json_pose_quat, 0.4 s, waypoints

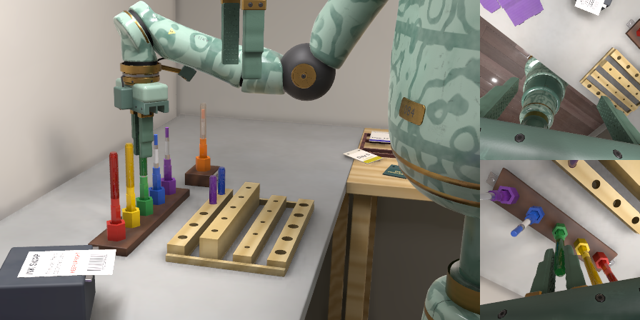R 438 -419 935, 0 1 -100, -40 92 1, 13. L 346 -42 1139, 0 0 -100, 0 -100 0, 110. Base. Camera 506 709 1238, -20 -94 -28, -98 21 2
{"right": {"position": [0.438, -0.419, 0.935], "rotation": [0.000, -0.202, 0.979, 0.003], "gripper": 0.013}, "left": {"position": [0.346, -0.042, 1.139], "rotation": [0.000, -1.000, 0.000, 0.000], "gripper": 0.110}, "base": [0.000, 0.000, 0.000]}

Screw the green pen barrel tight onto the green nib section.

{"right": {"position": [0.437, -0.419, 0.932], "rotation": [-0.002, 0.237, 0.971, 0.004], "gripper": 0.009}}
